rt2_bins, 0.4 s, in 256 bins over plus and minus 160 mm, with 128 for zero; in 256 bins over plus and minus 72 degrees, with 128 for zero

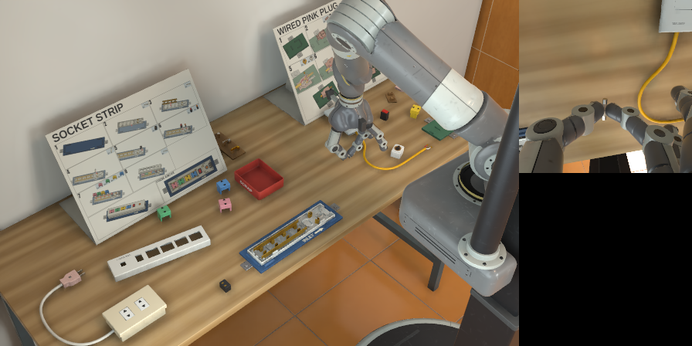R 494 -5 70, 0 -6 -100, -13 -99 5, 0, tips 0 -14 175, 30 94 176, 0 10 178, -30 96 176. Base. Camera -527 1008 1318, 60 -42 -68, -58 -82 0

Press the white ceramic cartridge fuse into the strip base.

0 93 197 128 128 128 138 255 128 128 128 128 128 128 128 128 128 128 128 128 128 128 128
